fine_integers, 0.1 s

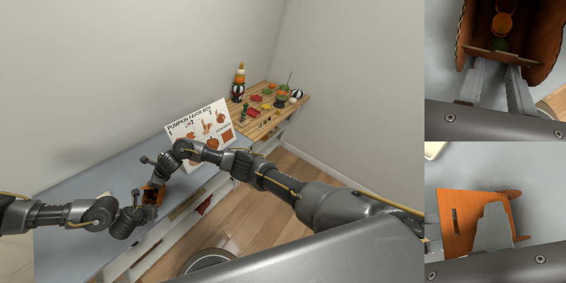R 500 185 108, 15 58 -80, 97 -24 0, 0. L 424 202 23, 51 -12 -85, -23 -97 0, 25. Base. Camera 128 -18 719, 67 -16 -72, -23 -97 0
50037,18524,10847,-20936,-16471,-6984,0,42383,20172,2305,29392,-3473,8362,2545,0,0,0

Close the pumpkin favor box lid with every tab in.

49257,18621,9636,-20929,-16509,-6871,16,42481,20163,2288,29387,-3451,8383,2545,-3,2,-3
